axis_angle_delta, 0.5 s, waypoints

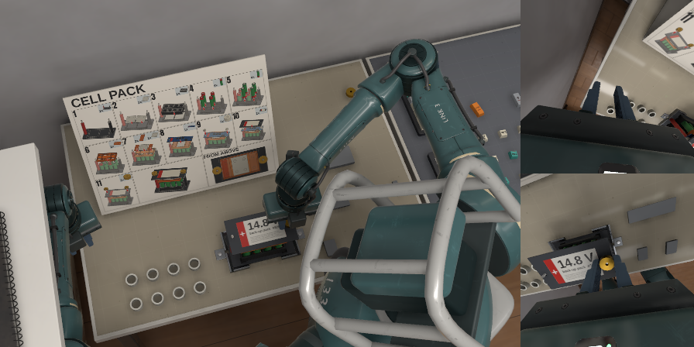R 324 -84 902, 0 0 -100, -48 -88 0, 24. L 568 273 917, 0 0 -100, -20 -98 0, 26. Base. Camera 11 309 2144, 32 -31 -90, -67 -74 2

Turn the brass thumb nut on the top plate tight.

right position: 0.0 0.1 0.0; rotation: 0.00 0.00 -1.00 29.3; gripper: 0.0
left position: 0.0 0.0 0.0
